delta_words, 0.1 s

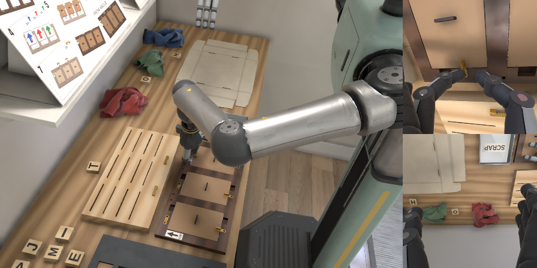R 67 555 1197, 0 100 0, -15 0 -99, 126, tips 0 -75 145, 23 74 147, 0 74 147, -23 74 147. L 41 911 873, 9 98 19, -42 21 -88, 13, tips 0 17 144, 23 -91 139, 0 -14 147, -23 -88 140. Base. Camera 963, 5 68 73, 100 -8 0

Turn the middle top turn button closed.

R near 1 tipaway 0 L left 13 up 4 near 37 cw 22 open 2t500500501i500489492m500499500r500487490 B500500500
